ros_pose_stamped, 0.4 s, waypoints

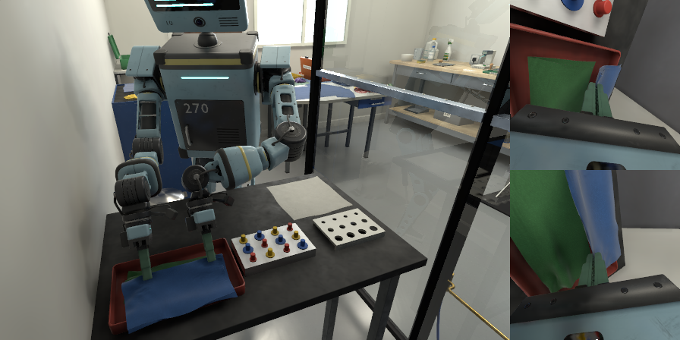R 679 -35 75, 50 25 -83, 74 36 56, 2. L 607 107 77, 49 26 -83, 74 38 56, 2. Base. Camera 1185 296 629, -89 -10 -45, -11 99 -2
right_pose: {position: {x: 0.6790, y: -0.0348, z: 0.0753}, orientation: {x: 0.506, y: 0.811, z: 0.249, w: 0.154}}
right_gripper: {position: 0.0021}
left_pose: {position: {x: 0.6067, y: 0.1073, z: 0.0774}, orientation: {x: 0.497, y: 0.817, z: 0.250, w: 0.150}}
left_gripper: {position: 0.0022}
base: {forward: 0.0000, left: 0.0000, turn_left: 0.000}

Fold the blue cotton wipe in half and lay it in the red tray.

right_pose: {position: {x: 0.6639, y: -0.0413, z: 0.0510}, orientation: {x: 0.514, y: 0.823, z: 0.208, w: 0.126}}
right_gripper: {position: 0.0030}
left_pose: {position: {x: 0.5915, y: 0.0999, z: 0.0529}, orientation: {x: 0.505, y: 0.828, z: 0.209, w: 0.124}}
left_gripper: {position: 0.0030}
base: {forward: -0.0006, left: -0.0003, turn_left: 0.000}
